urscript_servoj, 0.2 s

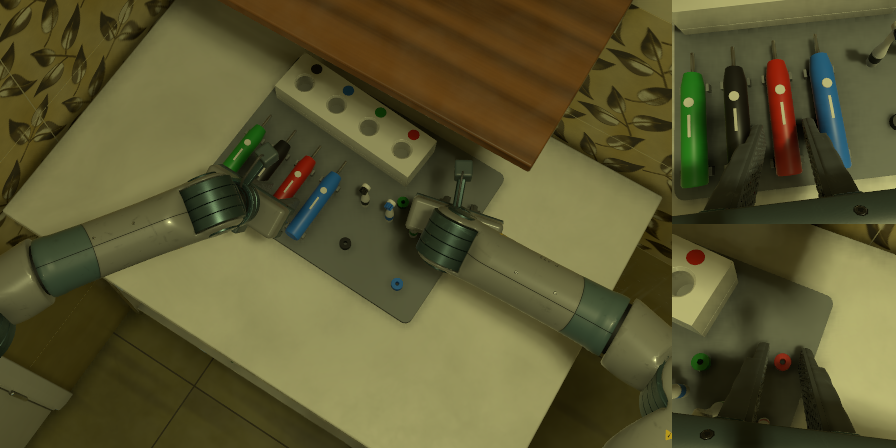R joints 81 49 -93 105 50 -76 -97, 715 -331 858, 49 -18 -85, -35 -94 0, 32. L joints 76 16 -82 86 -121 69 37, 737 -47 857, 39 -27 -88, -56 -83 0, 40. Torso joints 665. Base. Camera 234 -137 2109, 34 0 -94, -1 -100 0
servoj([1.4209, 0.8563, -1.6272, 1.8285, 0.8735, -1.3326, -1.6965]) # right
rq_move(191) # right
servoj([1.3228, 0.2779, -1.4381, 1.5005, -2.1095, 1.2063, 0.6506]) # left
rq_move(175) # left
set_torso([0.665])
set_base([0.000, 0.000, 0.0000])

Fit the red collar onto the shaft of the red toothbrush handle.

servoj([1.4054, 0.8512, -1.6308, 1.8092, 0.8598, -1.3132, -1.6988]) # right
servoj([1.3117, 0.2666, -1.4426, 1.4739, -2.1193, 1.1886, 0.6410]) # left
set_base([0.000, 0.000, -0.0001])
